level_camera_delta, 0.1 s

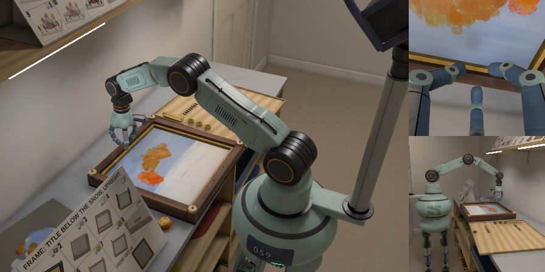R -289 997 1333, -1 100 0, -69 -1 -72, 35, tips 0 -26 147, 22 13 146, -22 13 146. Base. Camera 1110, 1 59 81, 100 -1 0

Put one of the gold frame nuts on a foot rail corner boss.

R548500547500516499501t500500500i499500500m500500500
